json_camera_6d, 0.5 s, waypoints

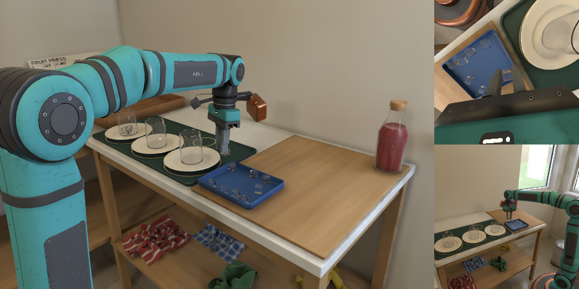R 14 7 975, -5 94 34, -46 -32 82, 21. Camera 500, -4 -92 -40
{"arm": {"position": [0.014, 0.007, 0.975], "rotation": [-0.884, 0.118, -0.452, -0.465, -0.325, 0.824], "gripper": 0.021}}

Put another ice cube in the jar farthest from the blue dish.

{"arm": {"position": [-0.137, -0.112, 1.080], "rotation": [-0.821, 0.211, -0.530, -0.569, -0.250, 0.783], "gripper": 0.018}}
